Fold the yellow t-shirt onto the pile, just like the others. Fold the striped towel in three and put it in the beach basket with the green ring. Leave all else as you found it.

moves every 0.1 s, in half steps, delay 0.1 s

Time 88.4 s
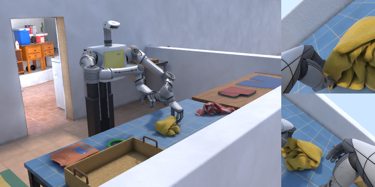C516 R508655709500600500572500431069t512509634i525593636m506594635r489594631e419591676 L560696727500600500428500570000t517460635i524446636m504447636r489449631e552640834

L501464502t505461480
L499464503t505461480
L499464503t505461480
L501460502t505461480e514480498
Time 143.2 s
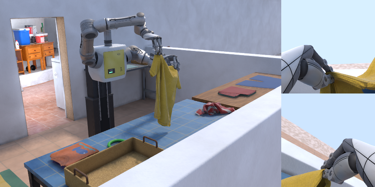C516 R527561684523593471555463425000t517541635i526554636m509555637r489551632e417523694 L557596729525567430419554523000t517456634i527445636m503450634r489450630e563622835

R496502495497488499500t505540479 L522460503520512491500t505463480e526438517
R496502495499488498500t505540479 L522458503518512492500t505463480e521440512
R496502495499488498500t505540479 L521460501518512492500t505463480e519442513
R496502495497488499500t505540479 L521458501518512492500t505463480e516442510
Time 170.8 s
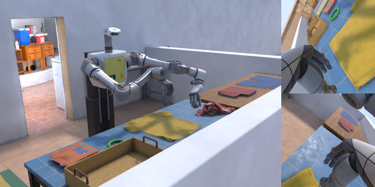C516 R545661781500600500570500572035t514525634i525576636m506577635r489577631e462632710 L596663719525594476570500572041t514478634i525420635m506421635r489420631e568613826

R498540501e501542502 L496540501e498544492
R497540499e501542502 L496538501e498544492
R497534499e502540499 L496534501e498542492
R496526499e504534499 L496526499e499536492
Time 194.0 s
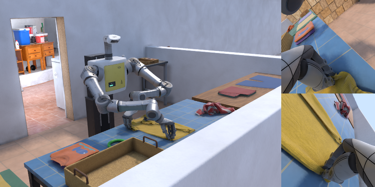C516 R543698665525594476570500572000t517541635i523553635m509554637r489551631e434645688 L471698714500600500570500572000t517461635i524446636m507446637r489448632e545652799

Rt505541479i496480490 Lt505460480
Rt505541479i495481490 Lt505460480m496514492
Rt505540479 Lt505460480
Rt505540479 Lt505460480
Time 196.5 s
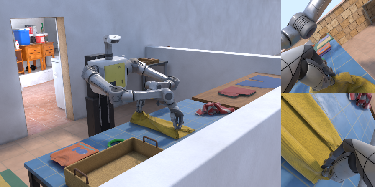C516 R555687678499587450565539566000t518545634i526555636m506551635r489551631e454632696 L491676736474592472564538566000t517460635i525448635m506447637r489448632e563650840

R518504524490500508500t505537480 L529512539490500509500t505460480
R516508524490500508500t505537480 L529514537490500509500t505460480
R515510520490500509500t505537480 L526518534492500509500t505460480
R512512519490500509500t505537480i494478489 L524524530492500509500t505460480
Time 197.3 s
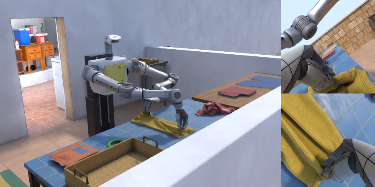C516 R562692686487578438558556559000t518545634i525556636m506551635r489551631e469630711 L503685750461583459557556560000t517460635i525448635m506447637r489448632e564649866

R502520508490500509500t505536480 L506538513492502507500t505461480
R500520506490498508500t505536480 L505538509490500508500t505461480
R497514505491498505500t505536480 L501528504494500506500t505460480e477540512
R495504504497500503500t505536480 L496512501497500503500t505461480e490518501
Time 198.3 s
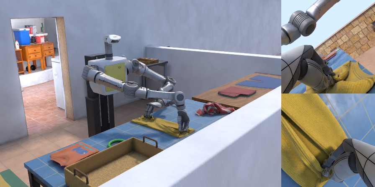C516 R564697687482572433553565555000t518545634i525556636m506551635r489551631e477631722 L505693752455577454553564555000t517460635i525448635m506447637r489448632e558659872

Rt505536481 Lt505460480
Rt505536481 Lt505461480
R494496502t505536481 L496498499t505461480
Rt505536481 Lt505461480
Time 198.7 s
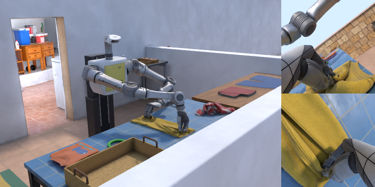C516 R563697687482572433553565555000t518545634i525556636m506551635r489551631e476632721 L505694752455577454553564555000t517460635i525448635m506447637r489448632e558659872

Rt505536481 Lt505461480
Rt505536481 Lt505461480
Rt505536481 Lt505461480
Rt505536481 L495498497t505461480
R494496500t505536481 L491498492t505461480
Rt505536481 L486496490t505461480
Rt505536481 L483496487t505461480
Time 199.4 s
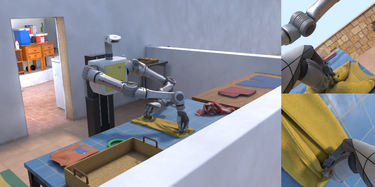C516 R563697687482572433553565555000t518545634i525556636m506551635r489551631e476632721 L504694751455577454553564555000t517460635i525448635m506447637r489448632e558660871

R494498500t505536481 L483494487t505461480
Rt505536481 L483494487t505461480
R494496500t505536481 L486496490t505461480
Rt505536481 L492498494t505461480
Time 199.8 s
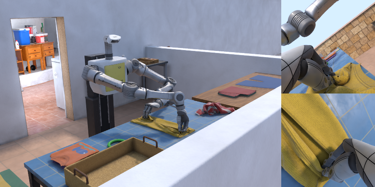C516 R563697687482572433553565555000t518545634i525556636m506551635r489551631e476632721 L501693748455577454553564555000t517460635i525448635m506447637r489448632e559659867

Rt505536481 Lt505461480
Rt505536481 Lt505461480
Rt505536481 Lt505461480
Rt505536481 Lt505461480
Rt505536481 L498498501t505461480
Rt505536481 L504498507t505461480
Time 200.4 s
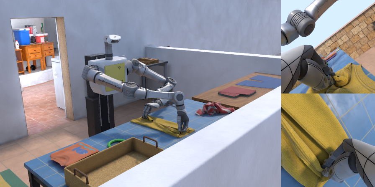C516 R563697687482572433553565555000t518545634i525556636m506551635r489551631e476632720 L500693748455577454553564555000t517460635i525448635m506447637r489448632e559659867

R497496503t505536481 L511500513t505461480
R497494505t505536481 L512500517t505461480
R497494505t505536481 L512500517t505461480
Rt505536481 L506500511t505461480
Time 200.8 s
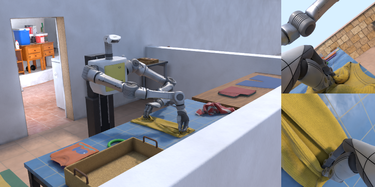C516 R563696688482572433553565555000t518545634i525556636m506551635r489551631e476631721 L503693751455577454553564555000t517460635i525448635m506447637r489448632e559660870

Rt505536481 Lt505461480
Rt505536481 Lt505461480
Rt505536481 Lt505461480
Rt505536481 Lt505461480
Rt505536481m499489494 Lt505461480
Rt503525487i496486493m500497496r500505500 L498498501t503472487i496512494m500506495r500495500
R496496501t499503497i499503499m500511500r500511500 L498496501t500493496i500493500m500492498r500485501
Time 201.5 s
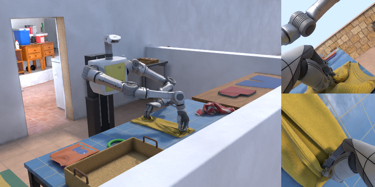C516 R563696688482572433553565555000t518545634i525556636m506551635r489551631e476631721 L504693751455577454553564555000t517460635i525448635m506447637r489448632e558660871

R496494501t498486500i500514500m500518500r500523502 L498496501t498509499i500484500m500486499r500483500
R497494503t497482501i501517500m500516500r500516501 L498496501t498513500i500482500m499486499r500489499
R495494504t497481502i500513499m500515501r500509499 L498496501t497516501i500485499m500486500r500492499
Rt499493500i500505499m500506500r500502498 L498496501t499507501i500494500m500493500
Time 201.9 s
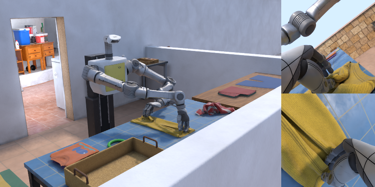C516 R564696688482572433553565555021t516533634i525570636m507568634r489571633e477631722 L504693751455577454553564555020t516467634i525430635m506432635r489432631e558659871

Rt500499500m500502501r500501499 Lt500501501m500498501
L498498501i500502500
Ri500499500 Lt500499500m500501500
Ri500499501 Li500501500
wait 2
R500494506 L504496507
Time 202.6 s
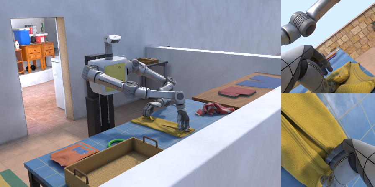C516 R564696688482572433553565555027t515529634i525572635m507572636r489572631e477631721 L504693752455577454553564555026t515470634i525428635m506428635r489428631e558659872

R506492513 L511494515e502492512
R510490518 L514492518
R507490517 L514492518
R507490515 L514492518
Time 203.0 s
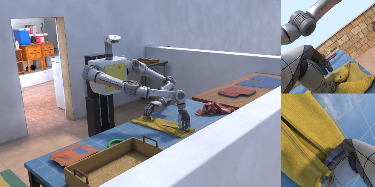C516 R566695690482572433553565555026t515529634i525572636m507572636r489572631e479630725 L507692754455577454553564555026t515470634i525428635m506428635r489428631e559658874

R504488513501502497500e517484526 L516490516502498499500
R489472506510510492500 L531476517509490495500
R470454493518516486500 L546458519515482489500
R459446484525520481500 L550448517520478485500
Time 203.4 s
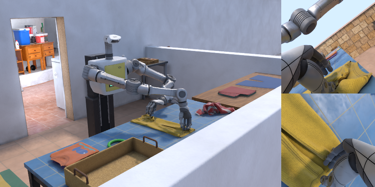C516 R567692693481574435556562555026t515529634i525572636m507572636r489572631e480627725 L512689758458578454552562558026t515470634i525428635m506428635r489428631e560653879

R459444484527522481500 L552446517520478485500
R462446487525522481500 L555446520519478488500
R465448488525522481500 L555448520519476488500
R465446488526522483500 L552448519519476488500
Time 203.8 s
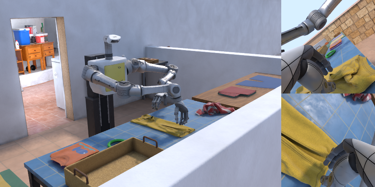C516 R560681690484586452572543554026t515529634i525572636m507572636r489572631e465626704 L525679762473588461547547575026t515471634i525428635m506428635r489428631e566630885

R462448485526522483500 L551450515519476488500
R456454489522526484500 L547458497517476493500
R453462490517530488500 L543464478512476498500
R451464493513530489500 L540468468511474503500
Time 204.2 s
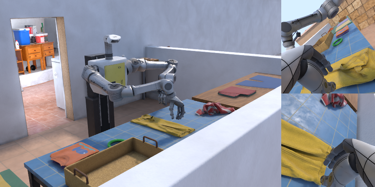C516 R553671689489595470585524547026t515529634i525572636m507572636r489572631e451628693 L537669765487594470536533587026t515471634i525428635m506428635r489428631e566620888

R452464495513530489500 L542468467511474503500
R452466495514532491500 L541468470513474500500
R452466495514532491500 L541468470513474500500
R452464495514530491500e446502476 L541468470511474501500
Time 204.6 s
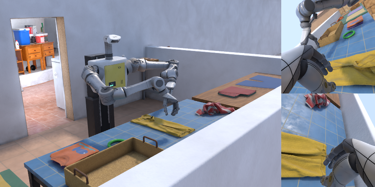C516 R544665688491598481594514530026t515529634i525572636m507572636r489572631e439630685 L546663759490596475520526594026t515471634i525428635m506428635r489428631e569620882

R451466493514530491500 L540468468511474501500
R451464493514530491500 L542468467513474500500
R452466495514530491500 L542468467513474500500e512480452
R452466495511530490500 L541468470511474501500
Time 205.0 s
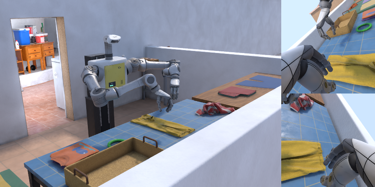C516 R533657687496600494600504506026t515529634i525572636m507572636r489572631e426631680 L557656752493598484498516599026t515471634i525428635m506428635r489428631e571618873

R453466496511530490500 L541466470511474501500
R453466496514530491500 L541466470511474501500
R454468496512528492500 L539470471511476501500
R470480497507518496500 L524482482506486500500
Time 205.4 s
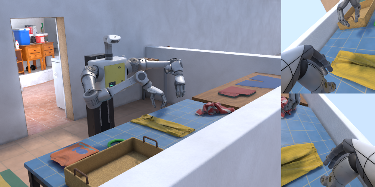C516 R524650686503600503599497483026t515529634i525572636m507572636r489572631e415633678 L566650746493599491479507598026t515471634i525428635m506428635r489428631e573613863

L507492496
hold
R501498502500500500500
hold
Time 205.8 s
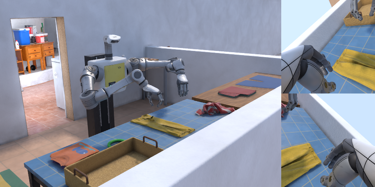C516 R520647686506600506597496475026t515529634i525572636m507572636r489572631e412633677 L569647743494600494473504596026t515471634i525428635m506428635r489428631e573612859

hold
R498500501
R500500500
hold
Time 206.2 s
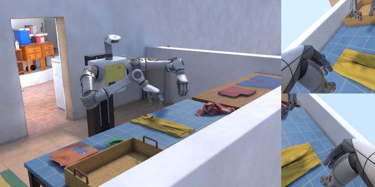C516 R521647686506600506597496475026t515529634i525572636m507572636r489572631e412633677 L569647743494600494473504596026t515471634i525428635m506428635r489428631e573612859

hold
R499498503
hold
R491506511500492500500t501503500i500495500m500496500r500497500
R478518528499478496500t501505500i500494500m500494500r500496500
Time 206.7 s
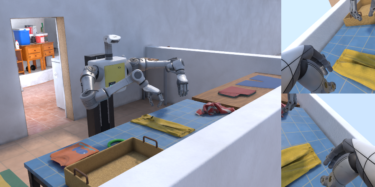C516 R521648686506600506597496476026t515529634i525571636m507572636r489572631e412633677 L569647743494600494473505596026t515471634i525428635m506428635r489428631e573612859

R467528540500468494500i500493499r500496500
R462530544500466494500t501504500i500495499m500494499r500495500 L496498501502498499500
R462530546499466496500t501504500i500497500m500496500r500496500
R463530548499464496500r500496500 L498498501500500500500
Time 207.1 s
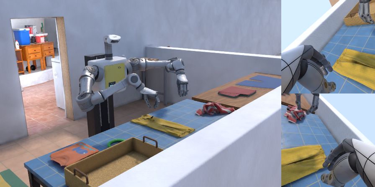C516 R514654695508599507600492498013t516535634i525564635m507564635r489567631e405637677 L569647743494600494472504596026t515471634i525428635m506428635r489428631e573612859

R464530545501464496500i500499500m500499500
R464530545501464496500t501511497i499493498m500496499
R464530545501466496500t500501500i500499500m500500499
R464530545501466496500t500504499i500498499m500499499
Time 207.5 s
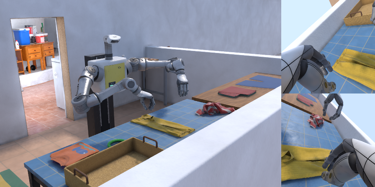C516 R507661704510599508596489525002t517542633i524559635m507561635r489564631e397641678 L569647743494600494473504596026t515471634i525428635m506428635r489428631e573612859

R464532545501464496500t499496502i501504501m500502501
R464532545499464496500m500501501
R464530545498466494500
R464530545501466496500t500499500
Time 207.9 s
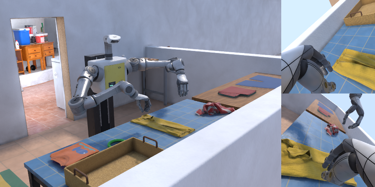C516 R500668714511599510586486549007t517539635i525563635m507563635r489564631e391645679 L569647743494600494473504596026t515471634i525428635m506428635r489428631e573612859

R464530545501464496500
R466530545499466496500
R473522534499474496500
R487510517
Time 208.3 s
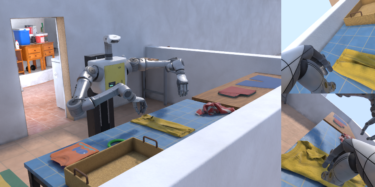C516 R493674723512599512571483568008t517538634i525563635m507563635r489564631e388648680 L569647743494600494473504596026t515471634i525428635m506428635r489428631e573612859

R496502506500496500500
hold
hold
R525496481501514504500t499497500i500503500m500504500r500503500 L503510484500498500500t499504500i500496500m500496500r500496500
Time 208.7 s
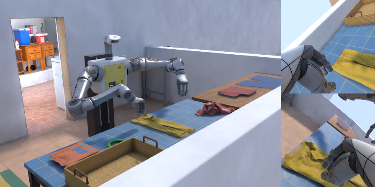C516 R492675725512599512568483571008t517538634i525563635m507563635r489564631e387649681 L569647743494600494473504596026t515471634i525428635m506428635r489428631e573612859

R552492460502528506500t499493500i500507500m500507500r500507500 L510524467498494501500t499507500i500493500m500493500r500493500
R564492452502534506500t498490500i500510500m500510500r500510500 L516530457499492503500t499507500i500493500m500493500r500493500
R566492451501534504500t498489500i500511500m500511500r500511500 L516530457499494503500r500495500
R565490454499534504500t498489500i500510500m500511500r500510500 L512528460498494501500r500498500
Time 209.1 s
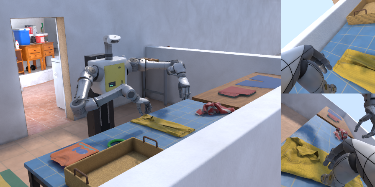C516 R503674716510599511581485556024t515531634i525571635m507571635r489572631e393648680 L572653736492600494469504595040t514477634i525422635m506421635r489421631e573615853

R563490454499534504500t499493500m500507500 L511528463498492501500
R563490454499534503500 L513526462498492501500
R563490454499534503500 L514528460498494501500
R563490454499534504500 L514528460498494501500
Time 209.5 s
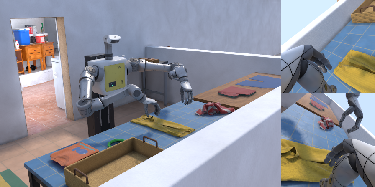C516 R516673706509599510593488535041t514522634i525579635m507580635r489580631e403648681 L575659727491599492464504593041t514478634i525421635m506421635r489420631e572620845

R564490452499534504500 L512528460498494501500
R564492452499534504500 L513526462497492499500
R565490454499534504500 L512526460498492501500
R563490454499536503500 L512528460498494501500
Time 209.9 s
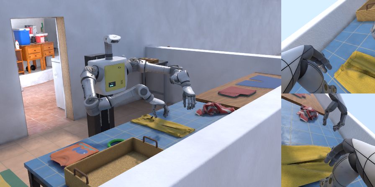C516 R530671696507599508599492511041t514522634i525579635m507580635r489580631e415646682 L578665718491599491459504591041t514478634i525421635m506421635r489420631e571624836

R563494454499534503500 L512530460498494501500
R557514463503532501500 L510536465498494501500
R550536471504532499500 L508542472498494501500e486522463
R546548474503530497500 L507548475498494501500e484524471
